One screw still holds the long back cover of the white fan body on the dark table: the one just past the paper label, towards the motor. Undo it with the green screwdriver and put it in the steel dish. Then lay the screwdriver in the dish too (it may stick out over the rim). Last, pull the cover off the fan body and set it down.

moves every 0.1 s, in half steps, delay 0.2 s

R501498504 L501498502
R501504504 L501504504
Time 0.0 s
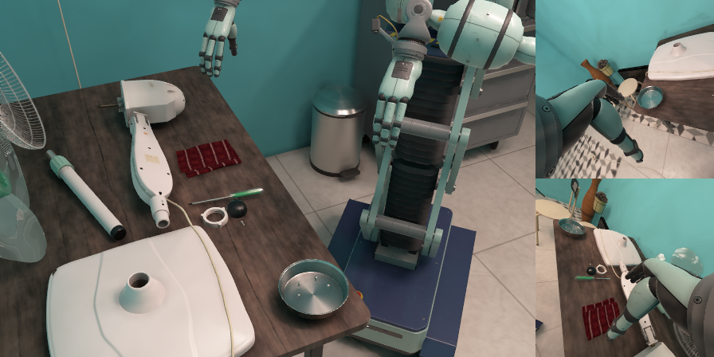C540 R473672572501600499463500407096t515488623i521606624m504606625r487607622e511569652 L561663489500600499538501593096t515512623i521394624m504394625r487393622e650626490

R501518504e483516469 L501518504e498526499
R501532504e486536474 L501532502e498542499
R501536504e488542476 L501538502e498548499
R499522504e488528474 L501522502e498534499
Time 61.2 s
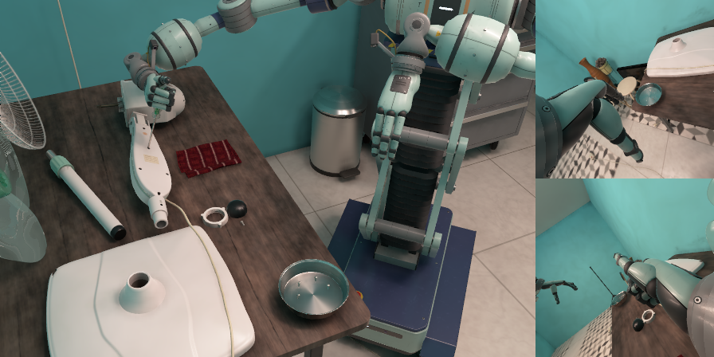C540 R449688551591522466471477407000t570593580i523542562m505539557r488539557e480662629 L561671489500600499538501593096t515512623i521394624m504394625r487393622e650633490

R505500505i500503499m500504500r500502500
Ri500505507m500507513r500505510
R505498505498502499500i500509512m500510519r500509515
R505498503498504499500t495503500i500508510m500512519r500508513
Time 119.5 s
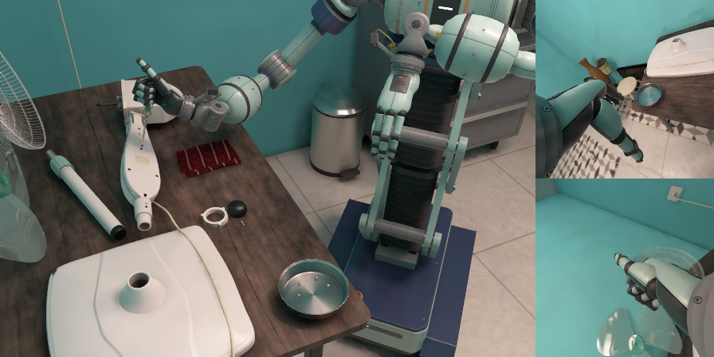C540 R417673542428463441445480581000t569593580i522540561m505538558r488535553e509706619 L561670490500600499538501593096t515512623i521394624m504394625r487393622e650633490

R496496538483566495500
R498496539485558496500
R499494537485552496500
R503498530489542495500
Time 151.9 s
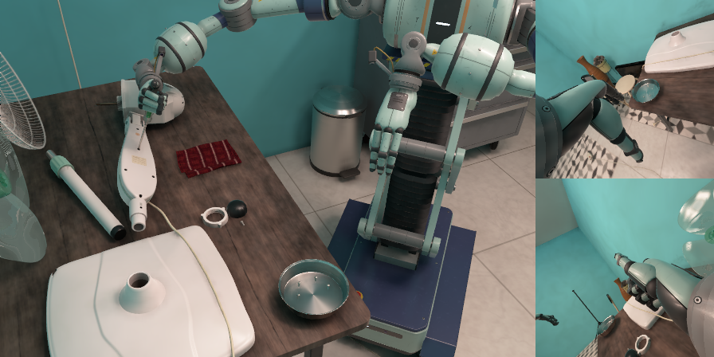C540 R444686542581515444450471419000t568594580i522539561m505538558r488535552e480666636 L561680490500600499538501593096t515512623i521394624m504394625r487393622e650643490

hold
R509506513503488497500
R512508518505476497500
R512508518507472498500
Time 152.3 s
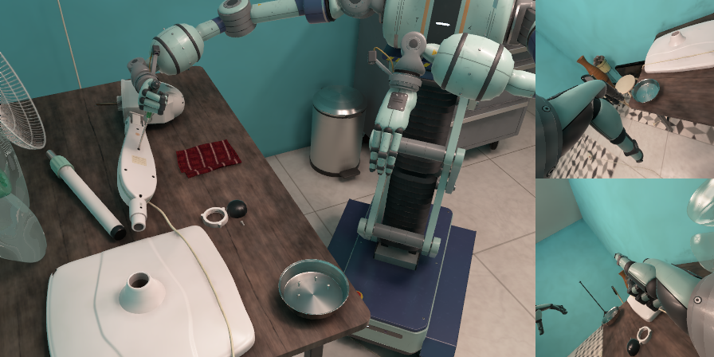C540 R445687543585517450456473414000t568594580i522539561m505538558r488535552e480667633 L561680490500600499538501593096t515512623i521394624m504394625r487393622e650643490

R510506515509474498500
R510506511505482497500
hold
R509504506
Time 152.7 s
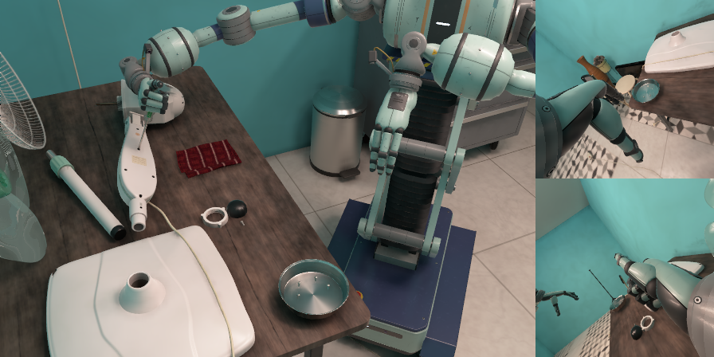C540 R446687546592521467471477407000t568594580i522539561m505538558r488534552e479670623 L562680490500600499538501593096t515512623i521394624m504394625r487393622e650643490

R509504506499498496500
hold
R507502504
R505496505
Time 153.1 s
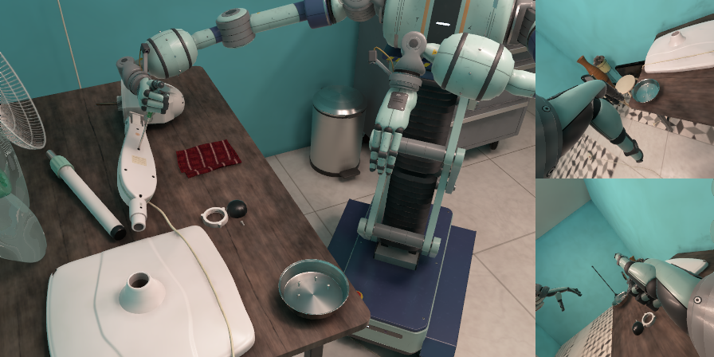C540 R446688547593521469474478406000t568594580i522539561m505538558r488534552e479670620 L561680490500600499538501593096t515512623i521394624m504394625r487393622e650643490

R505488505
R509484504
R511482505497502497500
R507484498492518498500e501490529
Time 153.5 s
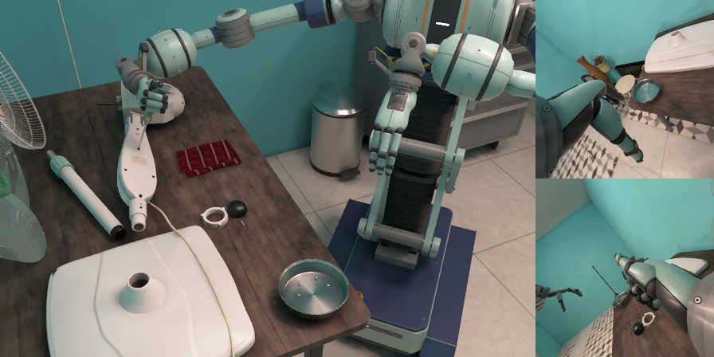C540 R446687547593520470474479406000t568594580i522539561m505538558r488534552e479670620 L561681489500600499538501593096t515512623i521394624m504394625r487393622e650643490

R501488490488536499500
R495490488486546498500
R491490485484550498500
R488490484482554497500
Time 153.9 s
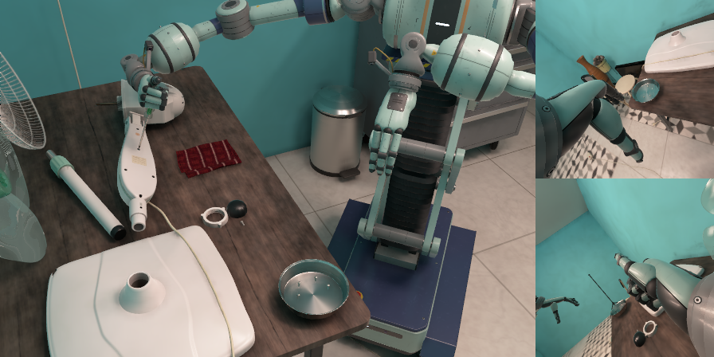C540 R446684544589517457462475411000t568594580i522539561m505538558r488534552e479665631 L561681489500600499538501593096t515512623i521394624m504394625r487393622e650643490

R488492484482554497500
R487492488483552495500
R486488492483550495500
R483488493484550498500
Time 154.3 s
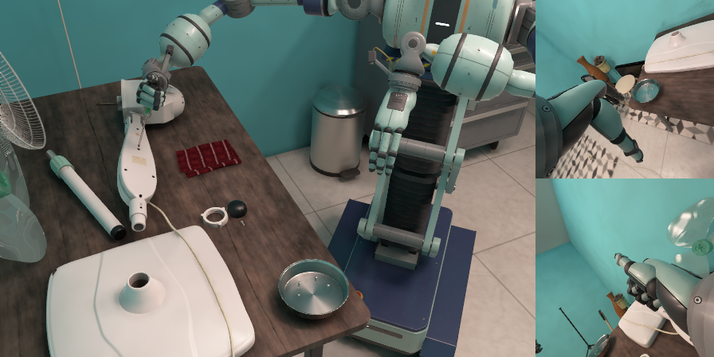C540 R441682539566507425431466436000t568594580i522539561m505538558r488534552e480655642 L561681489500600499538501593096t515512623i521394624m504394625r487393622e650643490

R481488493484550498500
R479488494482552497500
R473490499482558497500
R470490503482560497500e504578493
